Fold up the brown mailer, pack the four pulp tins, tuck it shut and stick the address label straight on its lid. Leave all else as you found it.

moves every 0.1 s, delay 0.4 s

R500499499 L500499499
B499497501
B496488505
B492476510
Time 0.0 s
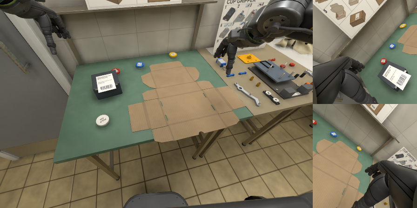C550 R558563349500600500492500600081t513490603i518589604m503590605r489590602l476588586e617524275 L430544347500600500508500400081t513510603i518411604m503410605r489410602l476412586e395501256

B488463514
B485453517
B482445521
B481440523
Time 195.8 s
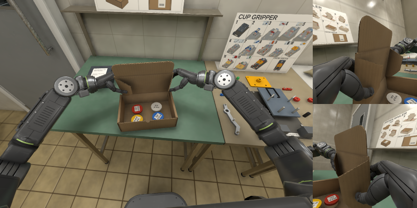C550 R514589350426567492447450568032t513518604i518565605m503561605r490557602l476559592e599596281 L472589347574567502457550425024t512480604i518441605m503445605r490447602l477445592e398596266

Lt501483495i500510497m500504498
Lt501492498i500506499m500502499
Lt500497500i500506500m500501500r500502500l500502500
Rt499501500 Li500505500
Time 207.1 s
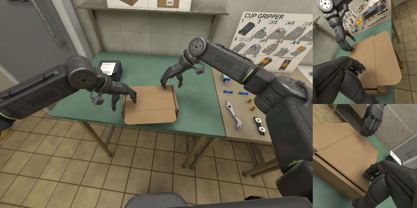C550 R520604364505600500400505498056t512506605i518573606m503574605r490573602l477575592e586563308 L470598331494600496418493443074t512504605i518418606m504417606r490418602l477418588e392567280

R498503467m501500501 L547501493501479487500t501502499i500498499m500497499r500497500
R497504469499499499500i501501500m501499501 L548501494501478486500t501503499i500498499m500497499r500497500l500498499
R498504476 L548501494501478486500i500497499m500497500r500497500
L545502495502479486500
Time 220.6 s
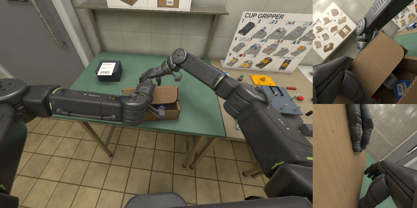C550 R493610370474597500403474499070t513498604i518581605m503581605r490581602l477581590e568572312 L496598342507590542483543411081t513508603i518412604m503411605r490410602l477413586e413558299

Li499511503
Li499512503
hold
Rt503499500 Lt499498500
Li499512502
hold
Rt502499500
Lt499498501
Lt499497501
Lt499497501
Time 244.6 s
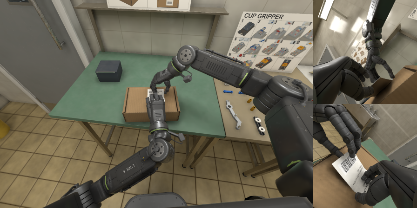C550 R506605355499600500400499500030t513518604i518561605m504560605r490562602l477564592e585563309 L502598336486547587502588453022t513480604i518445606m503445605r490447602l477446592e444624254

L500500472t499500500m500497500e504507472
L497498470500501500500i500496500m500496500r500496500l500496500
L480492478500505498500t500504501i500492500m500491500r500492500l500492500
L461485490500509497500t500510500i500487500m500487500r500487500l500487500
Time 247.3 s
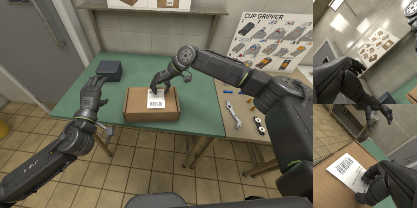C550 R506605356499600501400499500031t513518604i517561606m503561605r490562602l477564592e585563309 L454583336507547588496588453071t512503605i518419606m503419605r490418602l477418589e392601241

R500498498
R500493495
R500491484i500499500
R501491472
R501496465m500497499
R502502466m500496498
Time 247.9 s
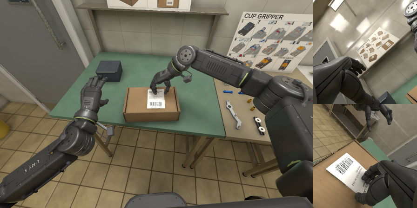C550 R506605355499600501400499500032t513518604i517562605m503561605r490562602l477564592e585563309 L454583336507547588496588453071t512503605i518419606m503419605r490418602l477418589e392601241

R501509476m500496498
R501512485e506503496
R501510487
R501506483
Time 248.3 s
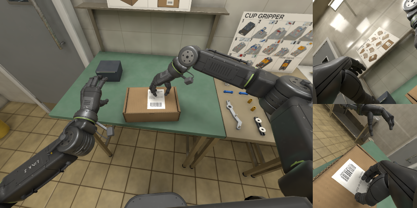C550 R506603349500600501400500500033t513518604i517561605m503565607r490562602l477564592e589562307 L454583336507547588496588453071t512503605i518419606m503419605r490418602l477418589e392601241

R501504478
R500504477
R496504482i501501500
R490504489m501500501
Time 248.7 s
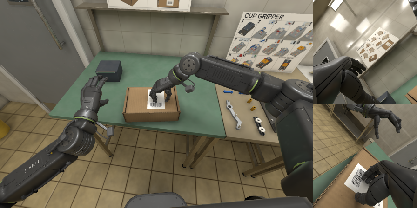C550 R506605343500600501400500500031t513518604i517561605m503561605r490562602l477564592e592563305 L454583336507547588496588453071t512503605i518419606m503419605r490418602l477418589e392601241

R485504494
R483503497
R486503498
R491503501t501505500i500503501m500503502
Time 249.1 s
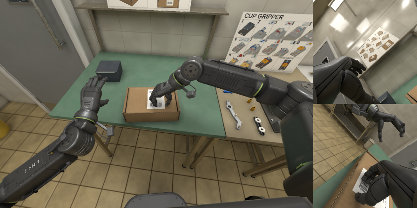C550 R506606337499600501400499500031t512517604i517560605m503561605r490562602l477564592e594563304 L454583336507547588496588453071t512503605i518419606m503419605r490418602l477418589e392601241

R496503510t501506500i500500501m500501501r500495500l500495500
R498503520t501510499i500497500r500496500l500496500
R499503529t500511498i499496499m499500500r500501500l500501500
R499503533t500509498l500503500
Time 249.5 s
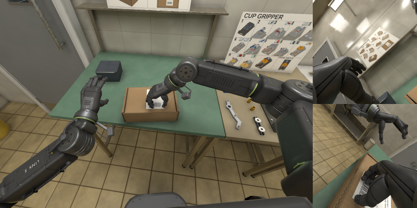C550 R502606336500600500400500500033t512514604i518560605m504558604r490562602l477564592e591564306 L454583336507547588496588453071t512503605i518419606m503419605r490418602l477418589e392601241

R500502535t499503500i499500500e484498508
R500502535t499498501i500502501m500503501
R500501535t499496501i500503501
R500500534t499496501
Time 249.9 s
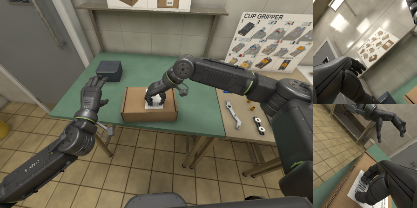C550 R501606340500600500400500500024t514521604i518558605m504558605r490559602l477560592e589564308 L454583336507547588496588453071t512503605i518419606m503419605r490418602l477418589e392601242

R502489526t498496501i500503501
R508478515501501500500t498496501m500502501
R523470502501504501500t499492501i500506501m500506501r500504500l500505500 L501499499
R540469491501507502500t500484501i500515501m500514501r500513500l500510500
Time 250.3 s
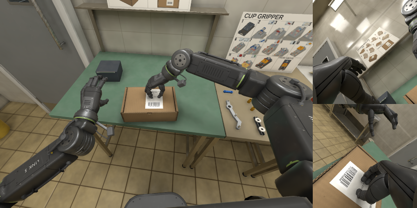C550 R500605351500600500400500500021t514524604i518557605m504558604r490562602l477563592e583563310 L454583336507547588496588453071t512503605i518419606m503419605r490418602l477418589e392601242

R553472485501510503500t500479500i500520500m500519500r500516500l500517498e552489475
R560475482500511504500t500483499i500516499m500516499r500515499l500512498e556488469
R562477482500512504500m500509499e555491464
R562479481500513504500l500503499e553491460
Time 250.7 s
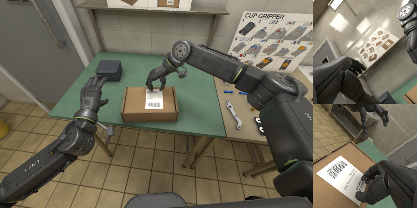C550 R502600357500600500400500501029t513519605i518560606m504561605r490563602l477564592e582561310 L454583336507548588496588453071t512503605i518419606m503419605r490418602l477418589e392601241

R562480481500513504500t500498500 Le500499502
R562481480500514503500
R563481480500513503500
R560482481500513503500
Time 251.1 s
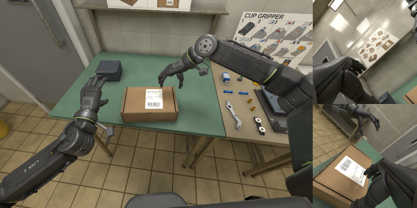C550 R519592353496600501401496512068t513500604i518580606m504580605r490580602l477580590e598558302 L454583336507547588496588453071t512503605i518419606m503419605r490418602l477418589e392601241

R544487486500509503500
hold
hold
hold
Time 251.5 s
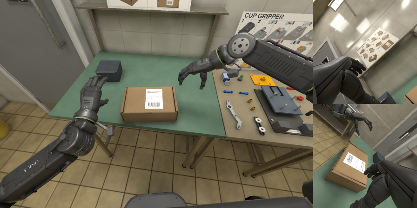C550 R538586347492600503404492527071t513498604i518581605m504581605r490581602l477581589e614555287 L454583336507547588496588453071t512503605i518419606m503419605r490418602l477418589e392601241

hold
hold
R486503496500498499500t500503500i500498500m500498500r500498500l500498501
R472508494500495498500t500508501i500496500r500495500l500496502
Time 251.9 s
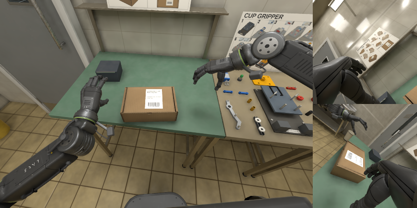C550 R549583344490599504407489534071t513498604i518581605m504581605r489581602l477581589e620554279 L454583336507547588496588453071t512503605i518419606m503419605r490418602l477418589e391601242

R460512492500492498500t500502500i500498500m500498500r500497500l500498501
R455514492500491498500t500504500i500495500m500495500r500494500l500496502
R453514492499491498500i500495500m500495500
R453514491499490498500t500503500m500495500r500494500l500496501
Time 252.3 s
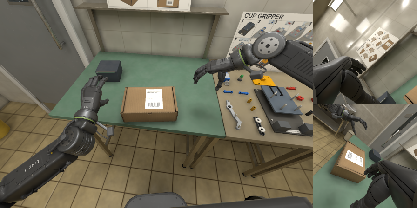C550 R549583344490599504406489534070t513498604i518580605m504580605r490581602l477581589e620554279 L454583336507547588496588453071t512503605i518419606m503419605r490418602l477418589e392601241

R453514491500490498500t500504500i500495500m500495500l500496501
R454514491500490498500i500495500m500495500r500495500l500495500
R454514491500491498500t500504500i500495500m500495500l500496500e471505528
R454514491500491498500t500503500i500495500m500495500r500496500l500496500e470504527
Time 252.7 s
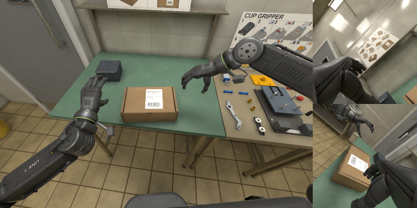C550 R536587342492600503404492526060t513503605i518575605m504576605r490574602l477576591e615556286 L454583336507547588496588453071t512503605i518419606m503419605r490418602l477418589e392601241

R454515491500491498500t500504500m500496500e467504527
R454517492500491498500t500504500l500498500
R454521492500492498500t500501500m499500500
R457524493500493498500t500510499i500494500m500497500
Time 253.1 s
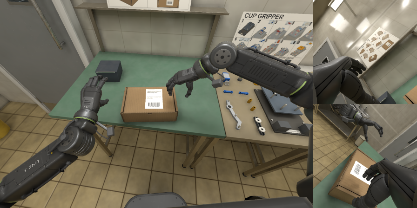C550 R521592339495600501401495515050t513507605i517569605m504570605r490569602l477570592e607558295 L454583336507547588496588453071t512503605i518419606m503419605r490418602l477418589e392601241

R469523494500495499500t500501500i501500500m500499500
R482520496t500507499i500497500m500498500
R493516498t500497500i500503500m500501500
R499513498t500498500
